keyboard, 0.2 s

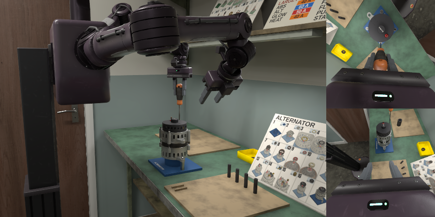R 158 128 920, -28 71 65, 92 0 40, 50. L 79 151 1309, 1 100 1, -90 0 43, 32. Base. Camera 494, 0 17 99, 100 0 0

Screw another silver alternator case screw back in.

L> x9
